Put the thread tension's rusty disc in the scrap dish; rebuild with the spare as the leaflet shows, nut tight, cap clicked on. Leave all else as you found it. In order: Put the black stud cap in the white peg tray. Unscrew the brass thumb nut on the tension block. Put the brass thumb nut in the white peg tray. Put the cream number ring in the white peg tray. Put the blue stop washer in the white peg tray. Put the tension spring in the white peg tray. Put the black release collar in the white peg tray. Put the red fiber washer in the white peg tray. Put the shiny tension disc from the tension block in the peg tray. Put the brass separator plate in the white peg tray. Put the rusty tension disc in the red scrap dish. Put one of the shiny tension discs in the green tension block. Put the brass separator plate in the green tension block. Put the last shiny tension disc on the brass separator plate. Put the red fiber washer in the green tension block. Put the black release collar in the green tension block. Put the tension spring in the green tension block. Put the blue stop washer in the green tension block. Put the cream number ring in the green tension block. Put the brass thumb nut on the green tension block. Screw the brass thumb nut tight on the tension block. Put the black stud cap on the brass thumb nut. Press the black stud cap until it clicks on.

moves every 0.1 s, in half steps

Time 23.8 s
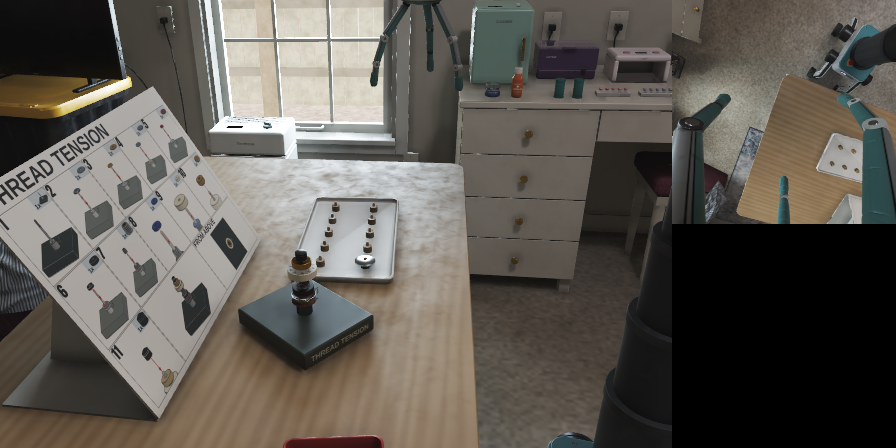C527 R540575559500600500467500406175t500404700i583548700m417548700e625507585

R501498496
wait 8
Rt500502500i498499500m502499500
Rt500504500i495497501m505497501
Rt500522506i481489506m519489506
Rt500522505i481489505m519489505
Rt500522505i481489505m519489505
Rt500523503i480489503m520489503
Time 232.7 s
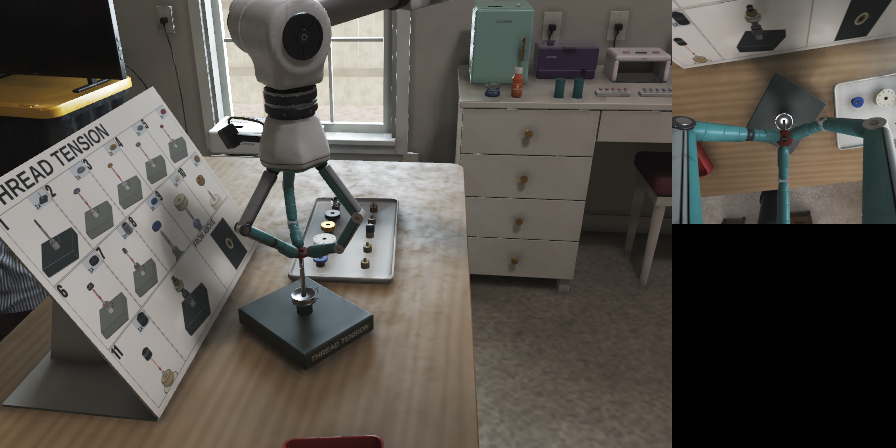C527 R486601418500600500574500568015t500488666i513507668m486507667e555514472

hold
hold
hold
R501508496
R501522496
R501544498
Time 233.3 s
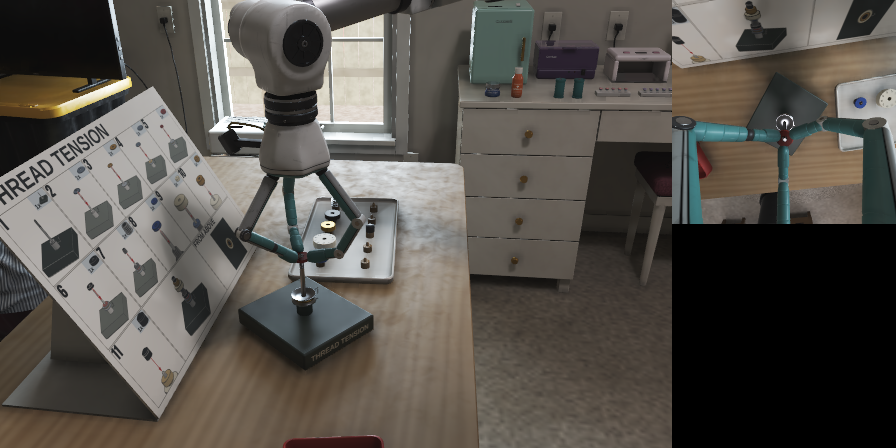C527 R485602418500600500574500568015t500488666i513507668m486507667e555515471

R502558499
R502558499
R502548499
R501530498
R502518499
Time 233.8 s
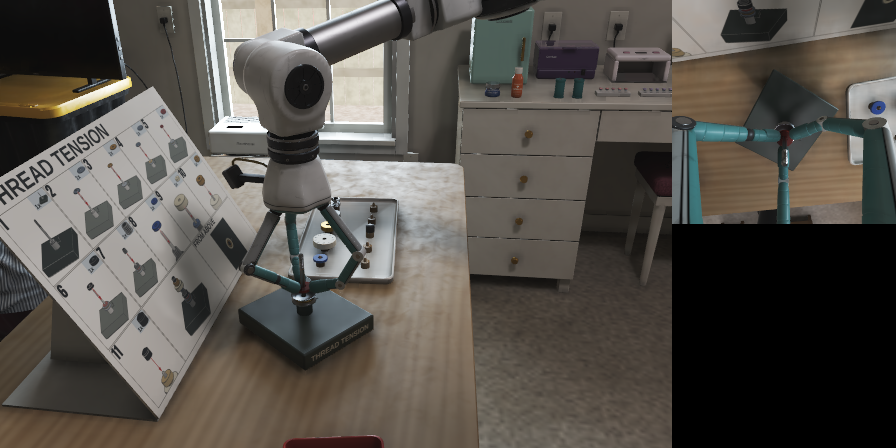C527 R486613418500600500573500568015t500488666i513507668m486507667e555520469

R501506498
hold
hold
hold
Rt500504498i493496497m507497497
Rt500499500i499500500m501500500
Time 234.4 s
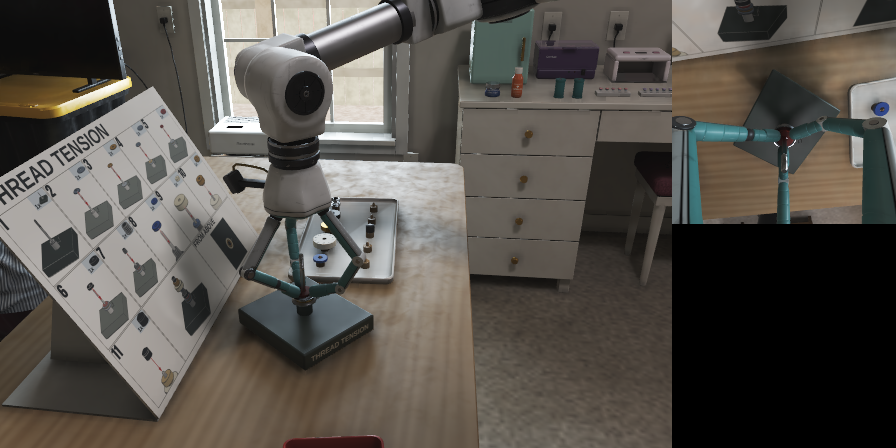C527 R485615418500600500574500568016t500488666i513507668m486507667e555521469

Ri501500500m499500500
Rt500498500i502501500m498501500
Rt500497500i503502500m497502500
Rt500497500i503502500m497502500
Rt500491501i506504500m494504500
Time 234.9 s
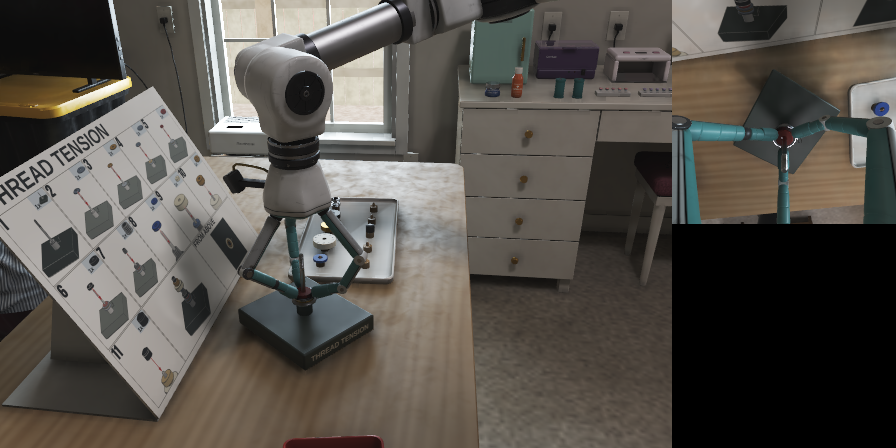C527 R485615418500600500574500568023t500484666i517509668m483509668e555521469

hold
Rt500494501
Rm499501500
R503494497
R503484497
R501468496
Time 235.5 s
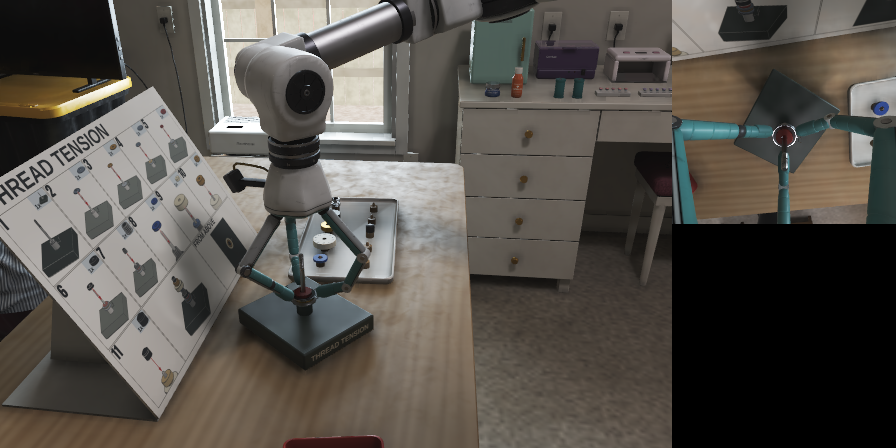C527 R486614418500600500574500568035t500477667i521512668m479512668e555521470

R501450498
R501434498t500499500
R502422499
R503422513500494500500
R507434537501480498500
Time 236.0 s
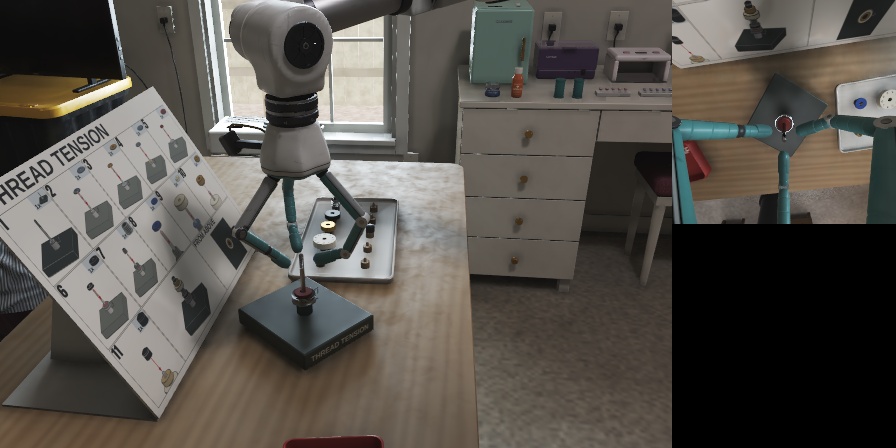C527 R486601418499600500573501568036t500476667i521512668m479512668e556514472

R509458568501466498500
R512484596501456498500
R514504611500454500500
R517514616500452500500
R517518618502454501500
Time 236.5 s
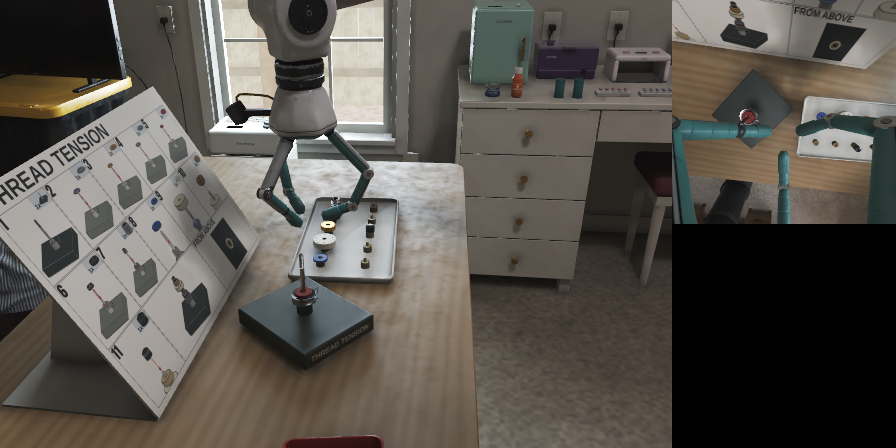C527 R488597438500600500549500587036t500476667i521512668m479512668e565511482

R517518618502452501500
R515518618502452501500
R517518616500452500500
R515518616500454500500
R515518618500454500500
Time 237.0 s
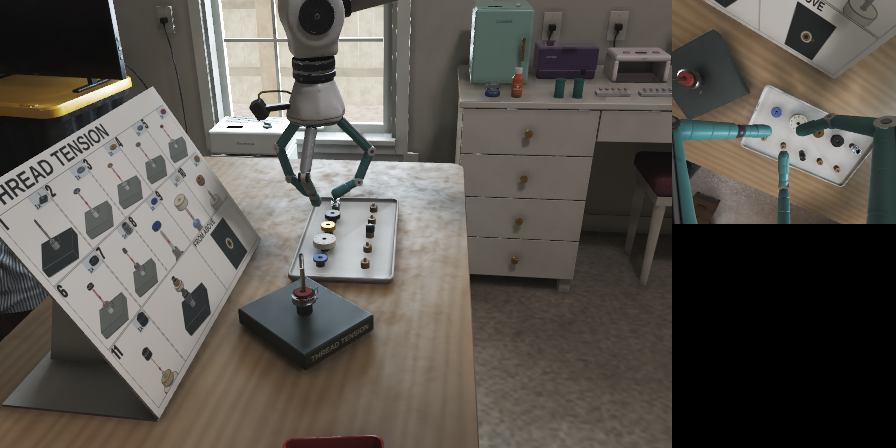C527 R491602464500600500516500599036t500476667i521512668m479512668e575512490

R515518618502452501500
R517522616502452501500
R516532605502452501500
R513550592500454500500
R510562567500458500500
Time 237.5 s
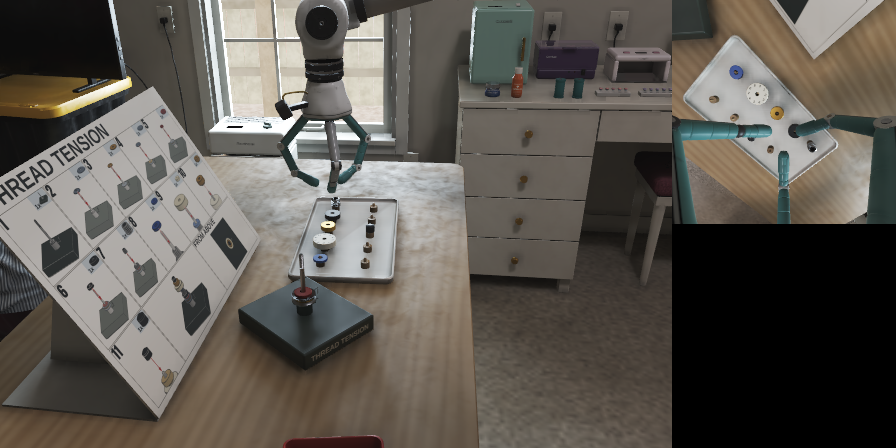C527 R494609489500600500481500598036t500476667i521512668m479512668e581514493

R506564539502462501500
R504554516502466501500
R503538503502472501500
R502522499502480501500
hold
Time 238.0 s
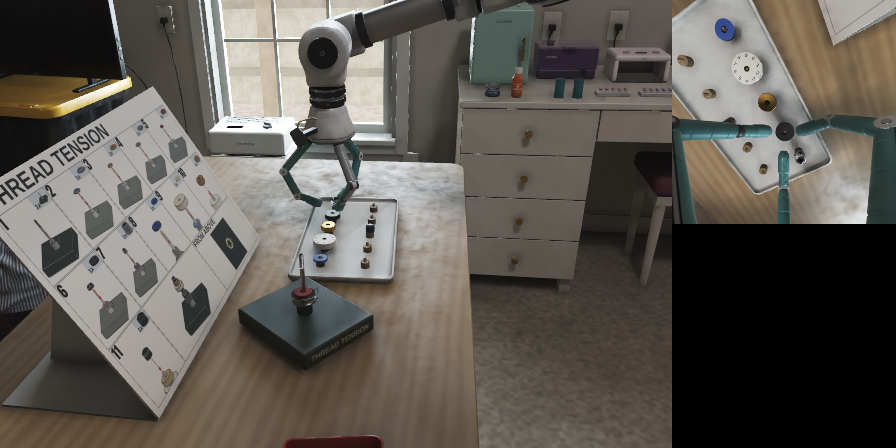C527 R495620494501600500458500591036t500476667i521512668m479512668e580519491

hold
hold
hold
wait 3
R501506498
R501514498
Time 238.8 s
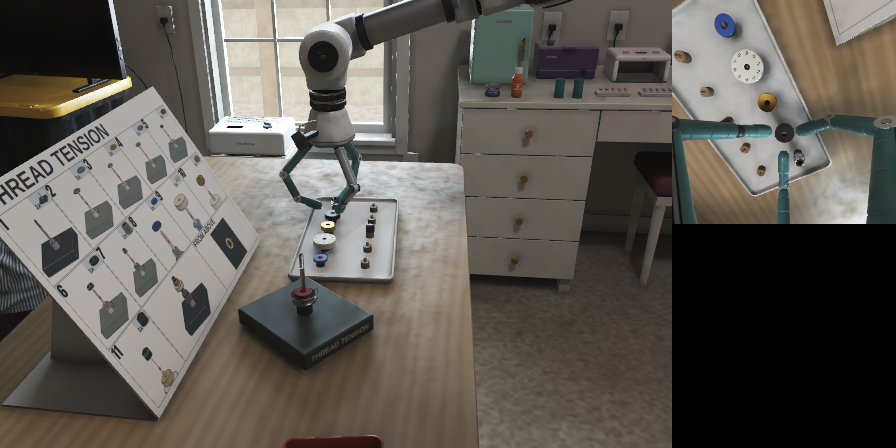C527 R495621494500600500457500590036t500476667i521512668m479512668e580520491

R501522498
R502522499
R502516499
R502510499499500502500
hold
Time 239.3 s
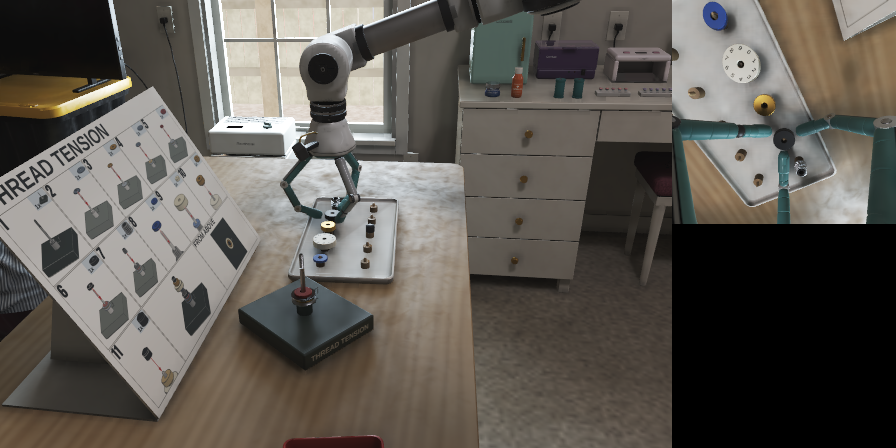C527 R495625495500600500456500590036t500476667i521512668m479512668e579522490

hold
hold
Rt500503500i497499500m503499500
Rt500505500i495498500m505498500
Rt500505500i495497500
Rt500505500i495497500m504497500
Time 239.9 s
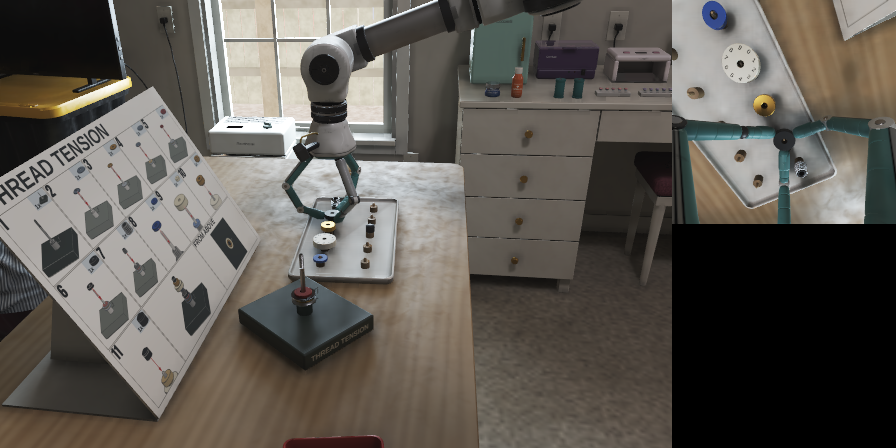C527 R495626495500600500456500590026t500481667i517510668m483510668e579522490

Rt500505500i495497500m504497500
Rt500499500i500500499m504497500
Rt500503498i496497497m504498498
Rt500507495i491495494m508496494
Rm507496495
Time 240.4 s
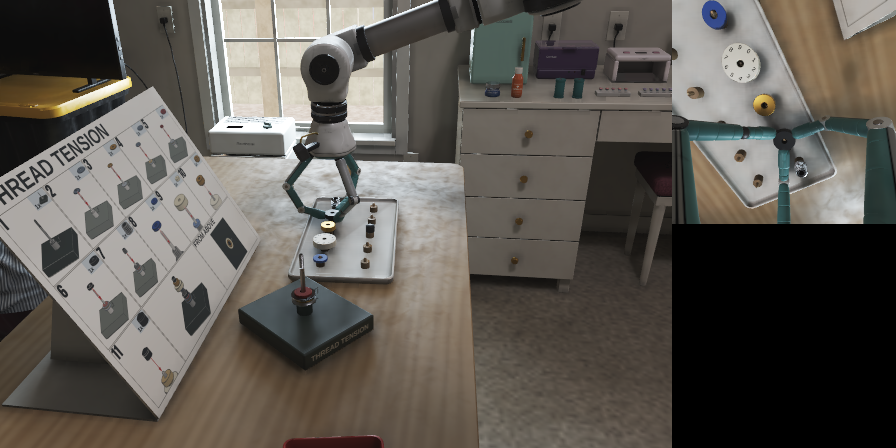C527 R495626495500600500456500590022t500482667i516509667m486508667e579522490

R501496496
hold
R501492496t500506498i492494496m507497497
R501488496
R503478497
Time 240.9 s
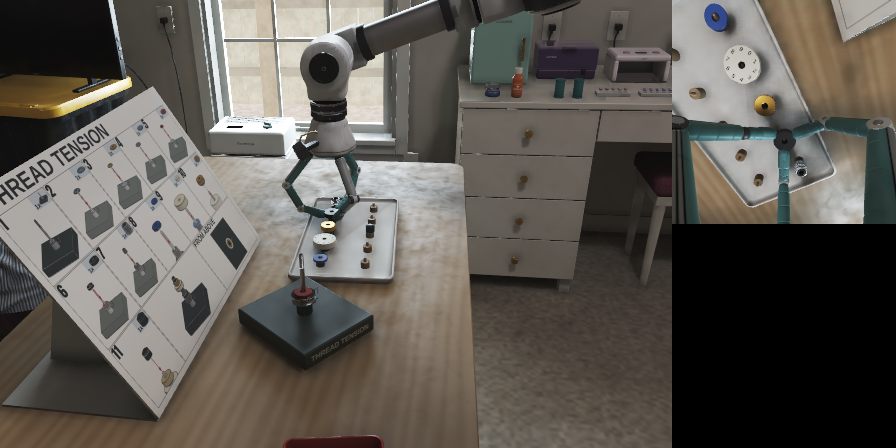C527 R494625494500600500456500590022t500483667i516509667m486508667e579522490

R503470497500502500500
R500454492500512500500
R497440479500526500500
R495430449500536500500
R494430420501544498500e493464504
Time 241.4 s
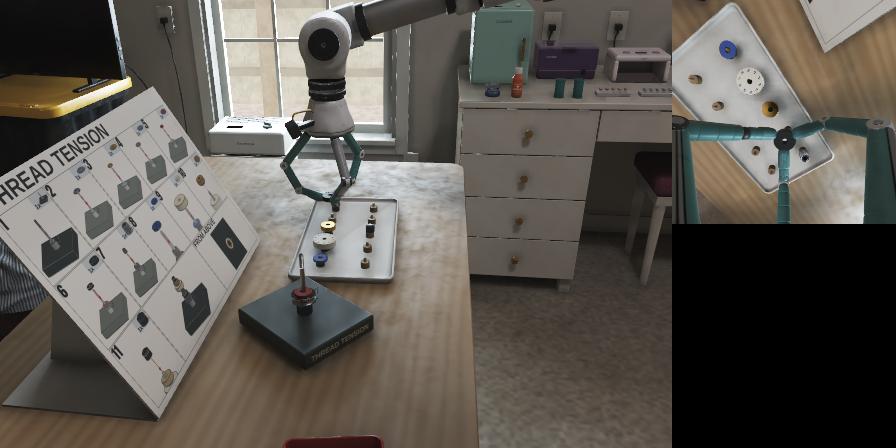C527 R494614490499600500471500596022t500483667i516509667m486508667e581517492

R490438396501546498500e483474495
R489452383501548498500e476478490
R489460377500548500500t500507497i490494495m508497496e471490484
R487462377500548500500t500508496i489493494m510496495
R487462377498548499500t500509495i488492493m511495494
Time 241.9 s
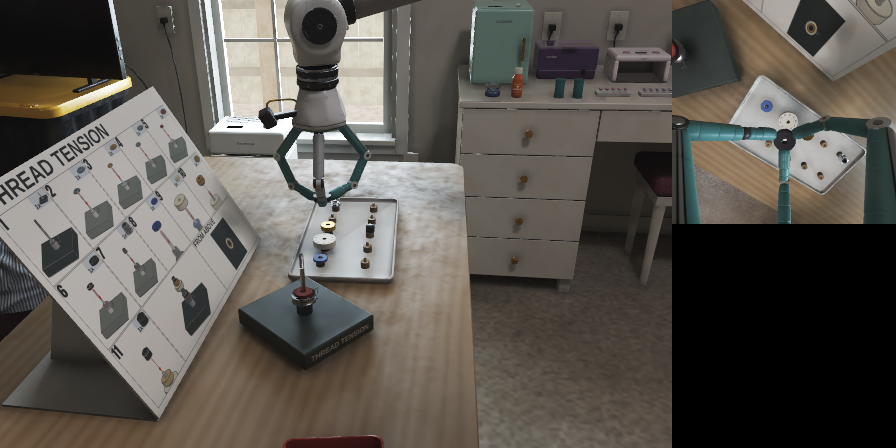C527 R491605465500600501506500600021t500483666i516509667m486509667e575513490

R487462377498548499500
R489464377498548499500t500508496
R489464377500548500500m510495495
R489464377500548500500
R487464377500548500500
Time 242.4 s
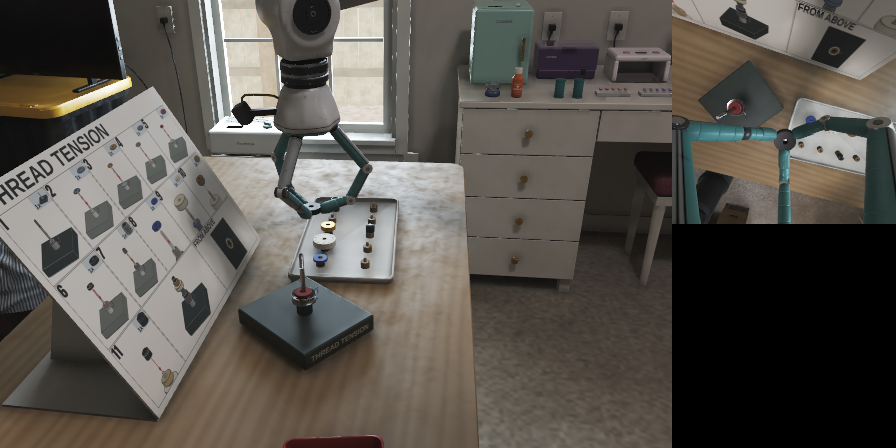C527 R488597439500600500541500591021t500484666i516509667m486508666e566511483

R488468381500548500500
R490476388500546500500
R493496409500542500500
R494514434500538500500
R497524462500530500500t500505498i491494496m507497497
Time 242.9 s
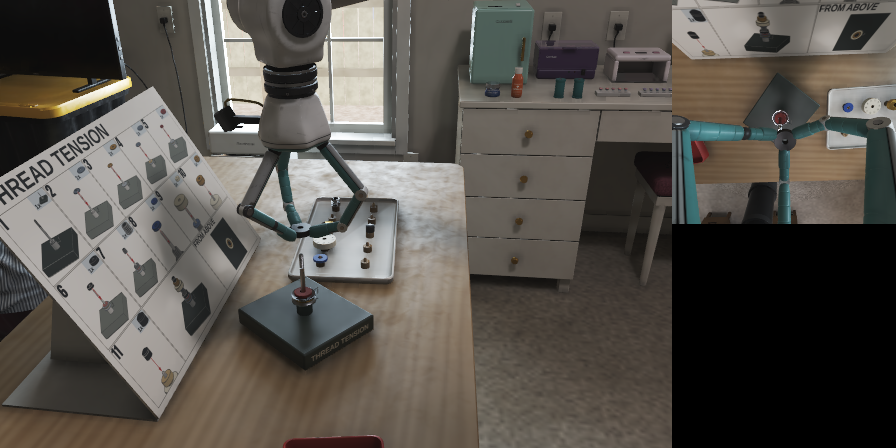C527 R486596419500600500568500574021t500484666i516509667m486508666e556512473

R500522484500524500500
hold
R502504499
hold
hold
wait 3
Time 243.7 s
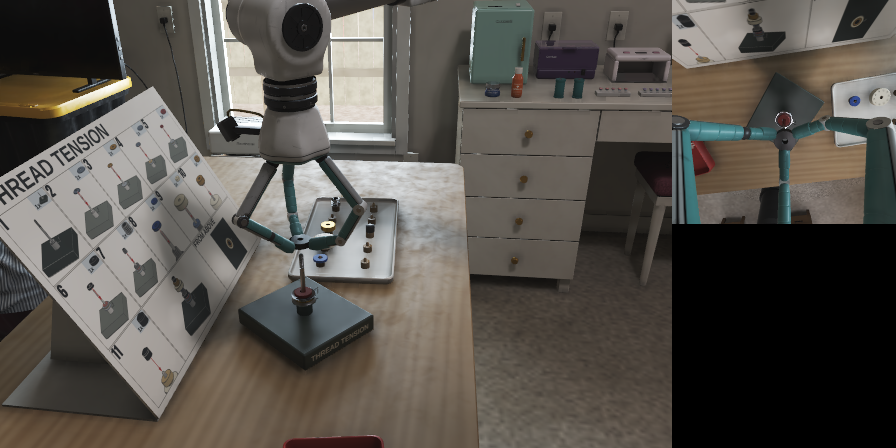C527 R486598418500600500573500568021t500483667i516509667m486509667e555513472

R501508496
R502516494
R502518494
R501512496
R503508497
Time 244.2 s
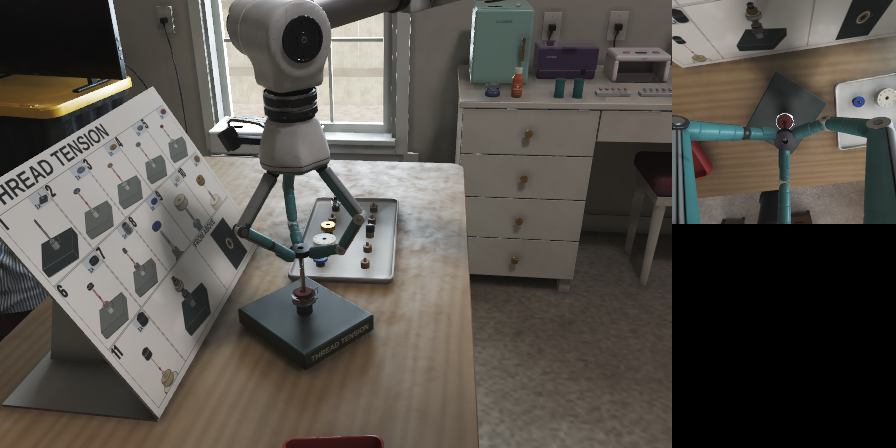C527 R486601418500600500573500568021t500483667i516509667m486509667e555515471

R503506497
hold
R501502498
Ri490495495m507498497
hold
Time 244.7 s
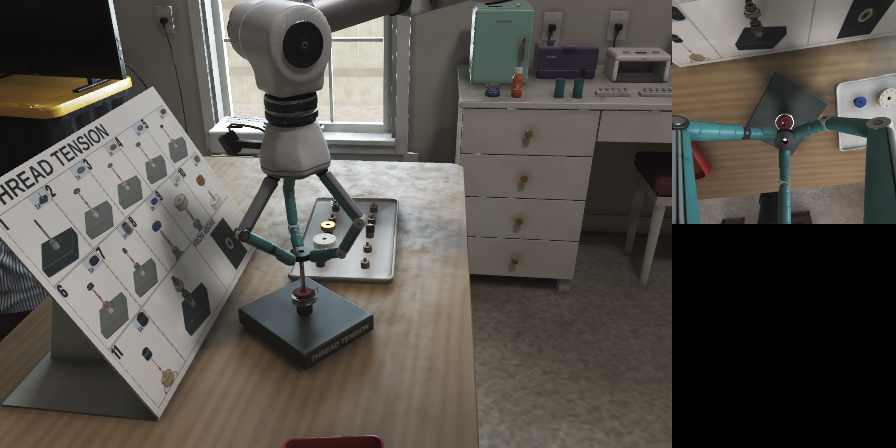C527 R486602418500600500573500568022t500483667i516509667m486509667e555515471

hold
R503508497
R503520497
R503540497500502500500
R501552498
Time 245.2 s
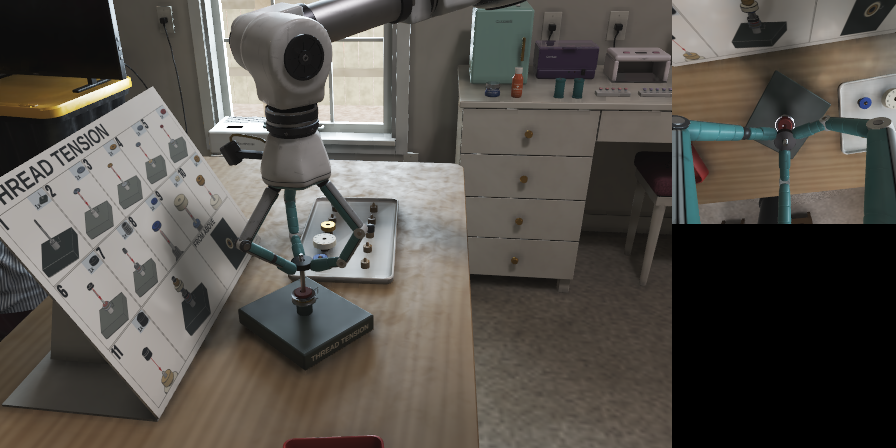C527 R486606417500600500574500568022t500483667i516509667m486509667e555517471

R501554498
R501546498i489493494m508497496
R503530497i490494495m506497497
R502516499t500505498
hold
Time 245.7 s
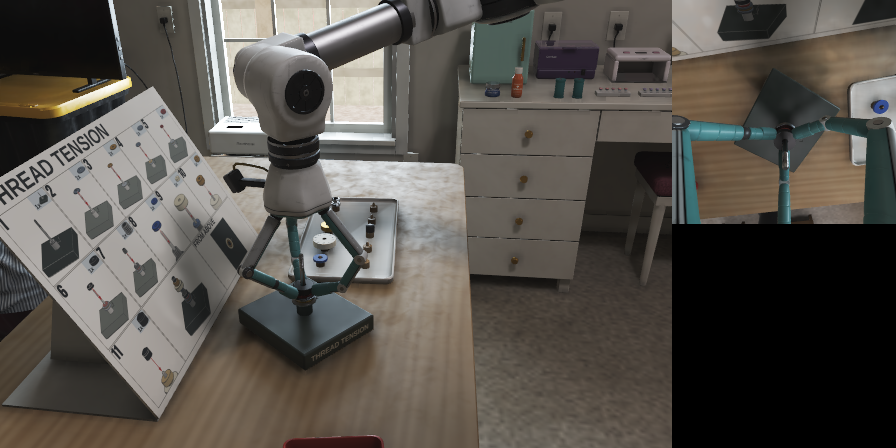C527 R486615418500600500574500567021t500483667i516509667m486509667e555521469

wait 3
Rt500503499i495497498m503499499
Rt500501500i499500500m501500500
Rt500499500i501500500m499500500
Rt500498500i501501500m499501500
Rt500497500i502501500m498501500
Rt500497500m498502500
Rt500497500i503502500m497502500
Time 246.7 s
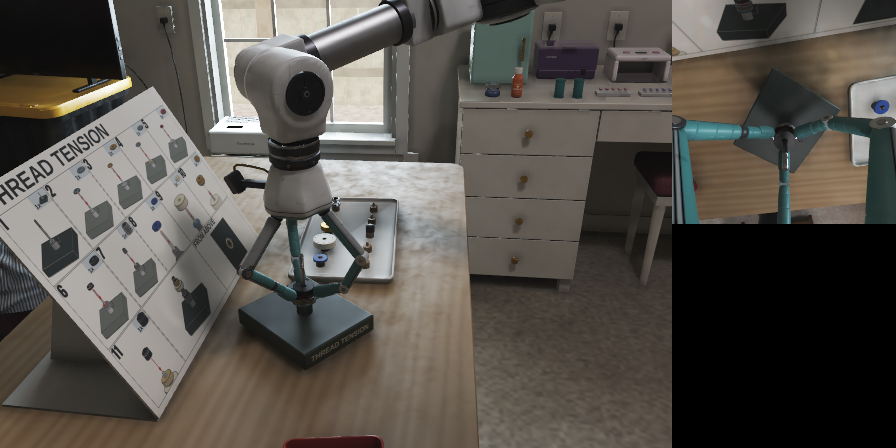C527 R486615418500600500574500567027t500480667i518511668m484510667e555522469

Ri502501500m497502500
Rt500498500
hold
R501492496
R501484496
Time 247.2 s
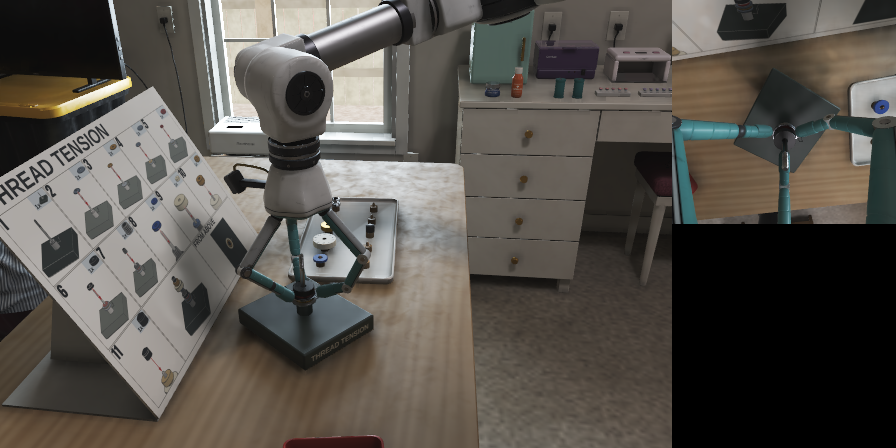C527 R486615418500600500574500567034t500477667i520512668m480512667e555522469

R501468496
R502452499
R502434499
R502420499
R503422513500492500500
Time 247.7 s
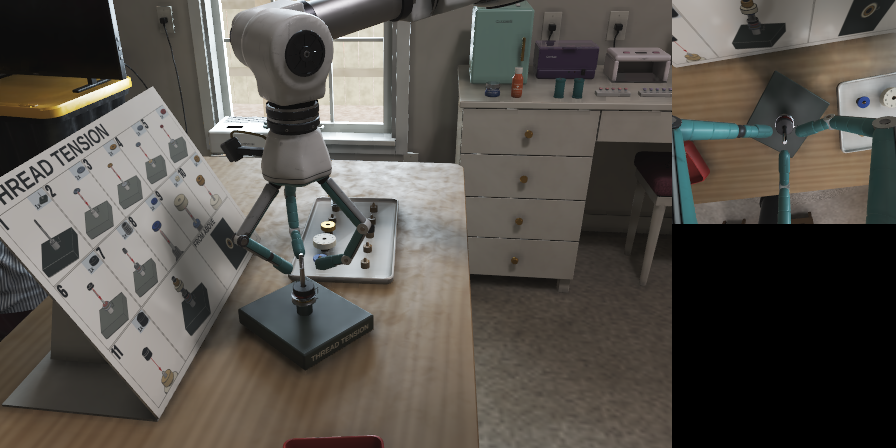C527 R486603418500600500574500567034t500477667i520512668m480512667e555517471

R505434543500480500500
R510460579500470500500e535470546
R515486609500464500500
R517506626500460500500
R519518633501458498500
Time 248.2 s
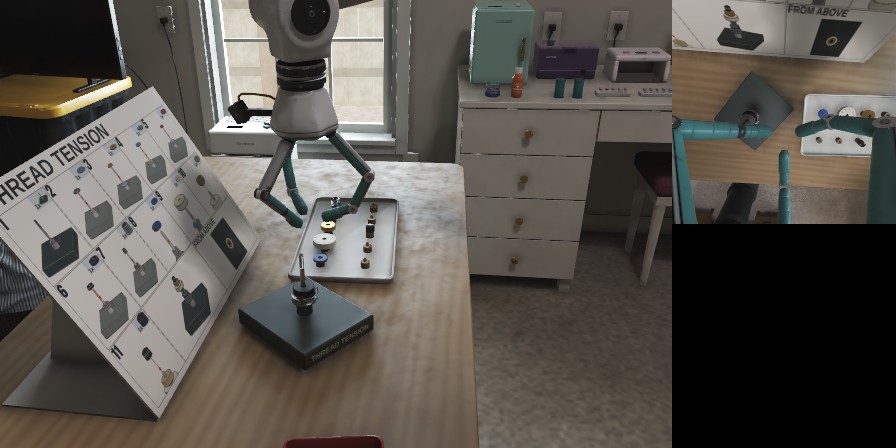C527 R488597435500600500558500581034t500477667i520512668m480512667e563511481

R517520633500458500500
R517520633500458500500
R517520633502458501500
R517520633502458501500
R517520633502458501500
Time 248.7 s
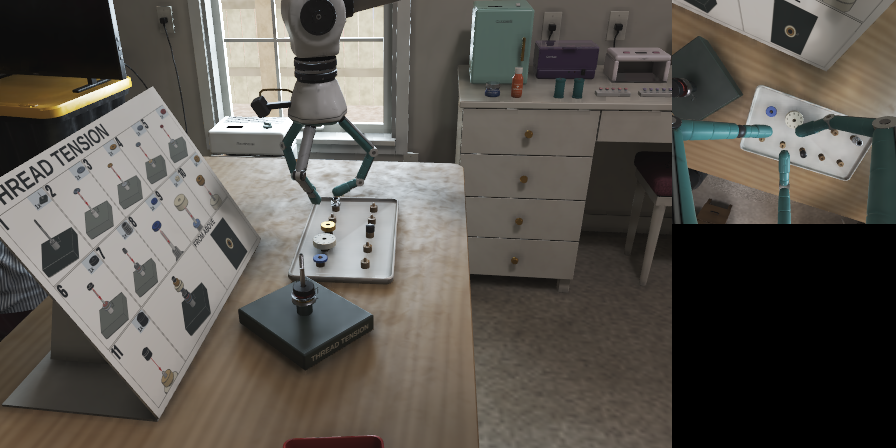C527 R492603467500600500527500596034t500477667i520512668m480512667e575512490

R517520633500460500500
R517520633500460500500
R518522631502458501500
R517528626502458501500
R516538614502460501500
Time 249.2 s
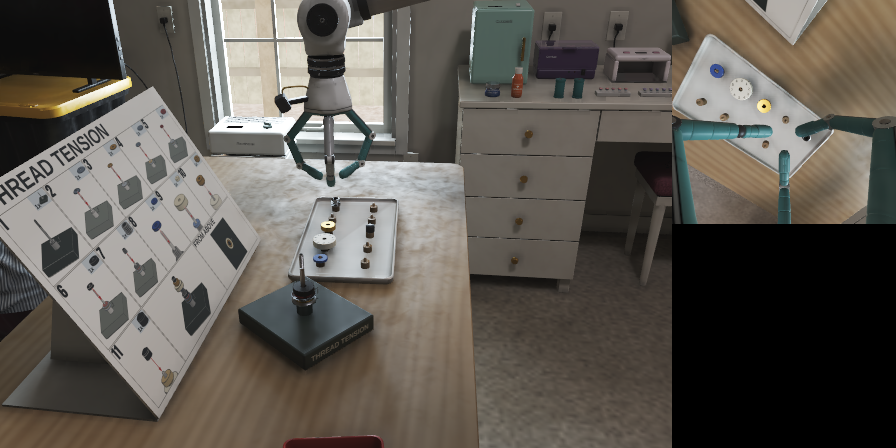C527 R495608496500600499496501600034t500477667i520512668m480512667e582514494

R514550590502462501500
R510558558502466501500
R505554530502470501500
R502542509502476501500
R502524501502482501500
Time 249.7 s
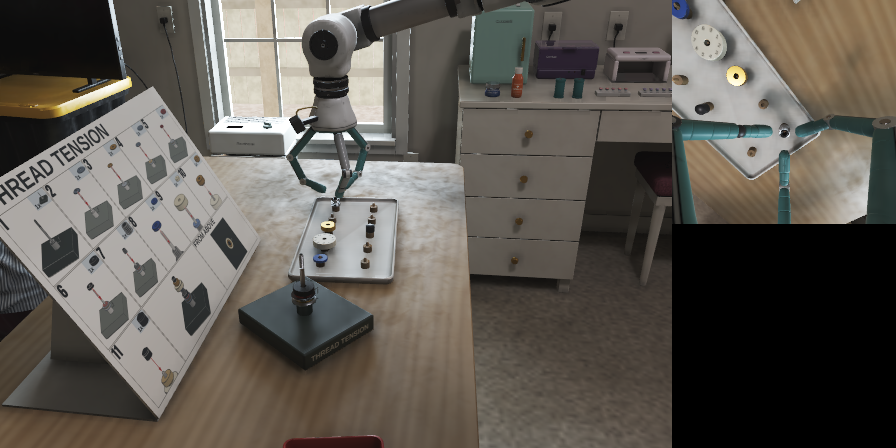C527 R496620507500600500474500596034t500477667i520512668m480512667e580519492

hold
hold
hold
hold
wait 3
R501510496t500505500i496497500m504497500
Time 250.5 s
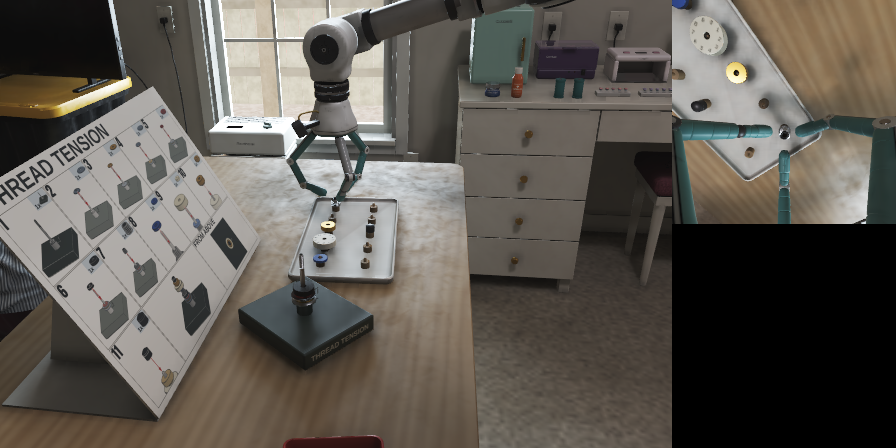C527 R496621507500600500471500596034t500477667i520512668m480512667e580520492

R499522496
R500526494t500501500i499499499m501499500
R499516496t500503498i495497497m504498498
R503506497t500501500i499500500m501500500
hold
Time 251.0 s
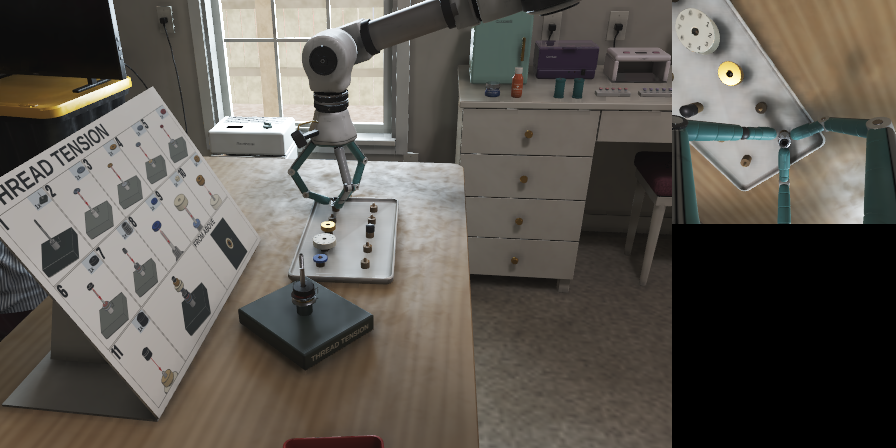C527 R496625506500600500471500596022t500482667i515508667m485509667e579522490

hold
hold
Rt500502500i498498500m502498500
Rt500505500i496497500m504497500
Ri496497500
Rt500505500i496498500m504498500
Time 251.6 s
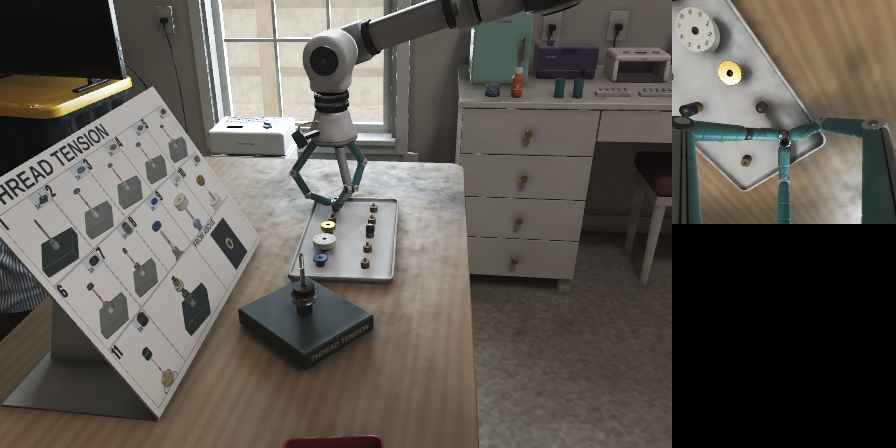C527 R496625507500600500471500596014t500487668i512506668m488507668e579522490

Rt500505500i495498500m504498500
Rt500501499i497499499m502499499
Rt500503497i494497496m505497496
Rt500506495i492495494m508495494
hold
Rm508496496
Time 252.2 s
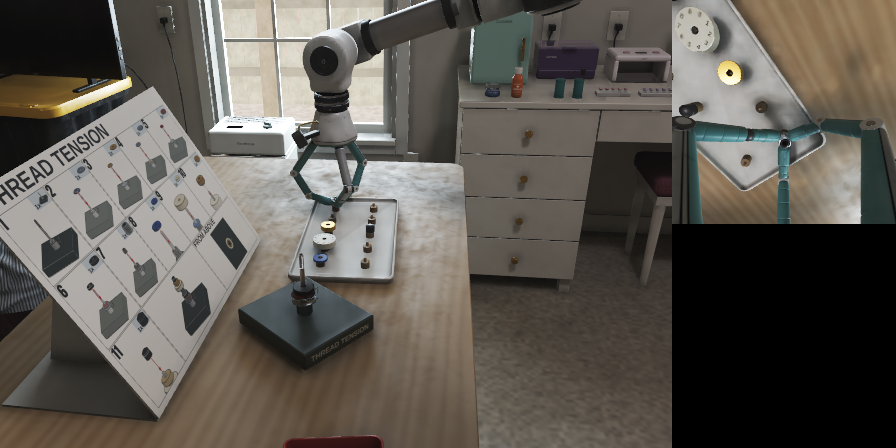C527 R496625507500600500471500596012t500488666i511506667m489506667e579522490

hold
R501492496t500505498
R501488496
R501478498
R503470497500502500500
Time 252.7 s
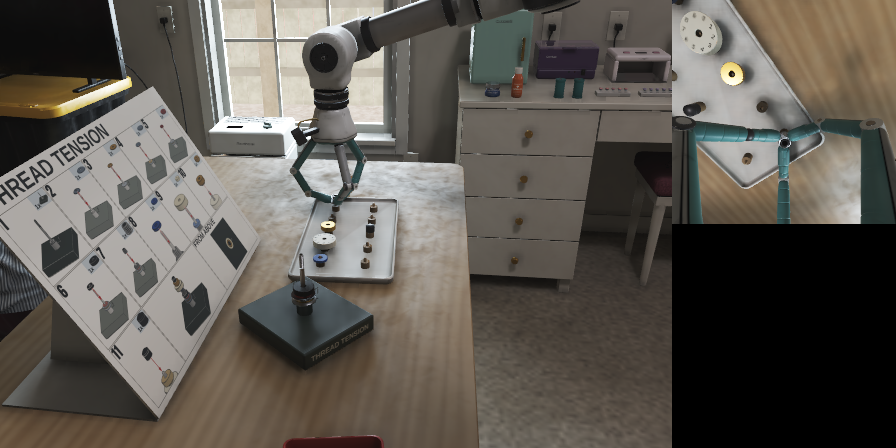C527 R496623506500600500471500596012t500488666i511506667m489506667e579521491

R501454490499510502500
R500442475500520500500
R496436445500528500500
R493438416500534500500
R489448390500536500500
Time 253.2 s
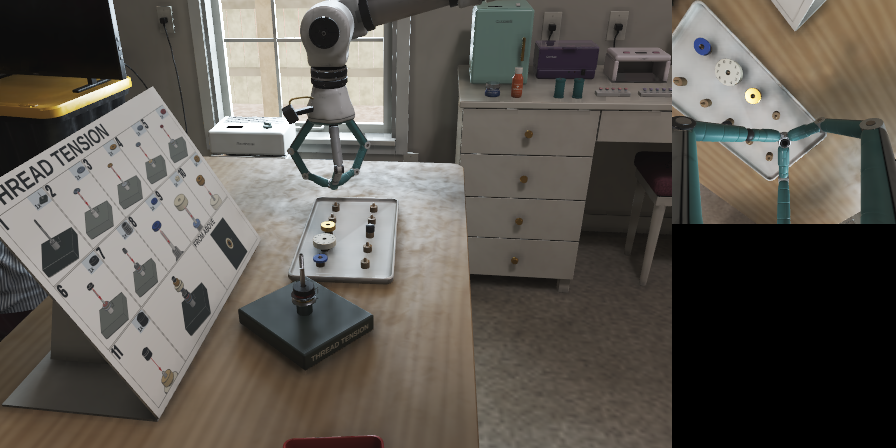C527 R495612497500600500488500599012t500488666i511506667m489506667e582516493

R488458379500538500500e485482496
R487466375498538499500e476484490
R487468375498538499500e471486486
R487468375498538499500e468494481
R489470375500538500500
